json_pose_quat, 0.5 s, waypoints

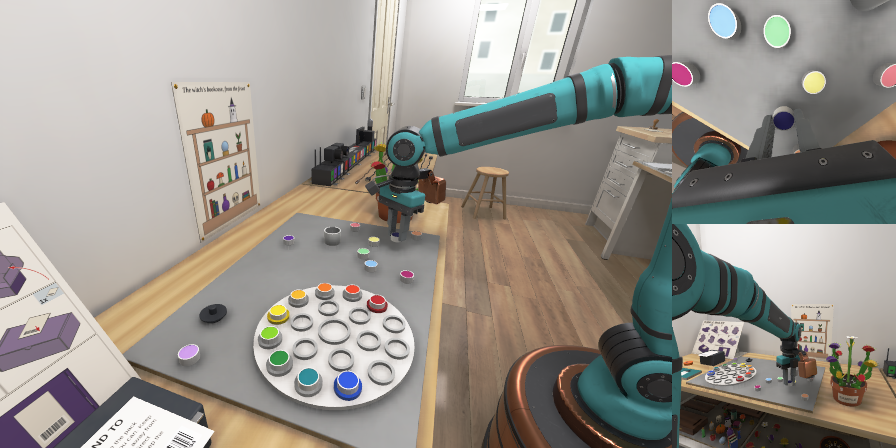R 647 110 58, 0 0 -100, 91 -40 0, 28. Camera 414 820 417, 46 -78 -42, -86 -52 2
{"arm": {"position": [0.647, 0.110, 0.058], "rotation": [0.001, 0.838, 0.546, -0.001], "gripper": 0.028}}

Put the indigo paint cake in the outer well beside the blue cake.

{"arm": {"position": [0.584, 0.302, 0.074], "rotation": [0.001, 0.800, 0.601, 0.001], "gripper": 0.000}}
